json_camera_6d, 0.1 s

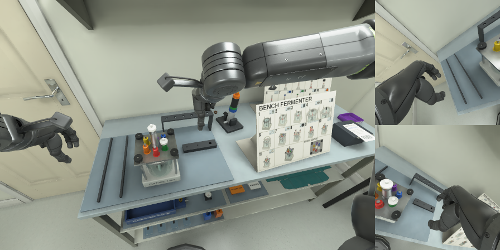R 34 -22 466, -1 73 69, -9 -68 72, 39, tips 15 9 124, 15 84 125, 6 44 74, -10 40 66, -22 39 59. L -338 76 426, -1 73 69, 30 66 -69, 40, tips 15 -19 124, 24 -74 126, 6 -74 125, -10 -40 66, -21 -39 59. Base. Head -13 41. Camera 1404, 1 -73 -68
{"right": {"position": [0.034, -0.022, 0.466], "rotation": [-0.996, 0.056, -0.075, -0.094, -0.683, 0.724], "gripper": 0.039, "thumb": [0.015, 0.009, 0.124], "index": [0.015, 0.084, 0.125], "middle": [0.006, 0.044, 0.074], "ring": [-0.010, 0.040, 0.066], "little": [-0.022, 0.039, 0.059]}, "left": {"position": [-0.338, 0.076, 0.426], "rotation": [0.955, -0.195, 0.223, 0.296, 0.657, -0.693], "gripper": 0.040, "thumb": [0.015, -0.019, 0.124], "index": [0.024, -0.074, 0.126], "middle": [0.006, -0.074, 0.125], "ring": [-0.010, -0.040, 0.066], "little": [-0.021, -0.039, 0.059]}, "base": [0.000, 0.000, 0.000], "head": [-0.220, 0.721]}

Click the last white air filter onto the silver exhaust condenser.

{"right": {"position": [0.088, -0.019, 0.474], "rotation": [-0.993, 0.079, -0.092, -0.121, -0.677, 0.726], "gripper": 0.040, "thumb": [0.015, 0.009, 0.124], "index": [0.015, 0.084, 0.125], "middle": [0.006, 0.044, 0.074], "ring": [-0.010, 0.040, 0.065], "little": [-0.022, 0.040, 0.059]}, "left": {"position": [-0.338, 0.075, 0.426], "rotation": [0.955, -0.194, 0.224, 0.297, 0.657, -0.693], "gripper": 0.040, "thumb": [0.015, -0.019, 0.124], "index": [0.024, -0.074, 0.126], "middle": [0.006, -0.074, 0.125], "ring": [-0.010, -0.040, 0.066], "little": [-0.021, -0.039, 0.059]}, "base": [0.000, 0.000, 0.000], "head": [-0.217, 0.721]}
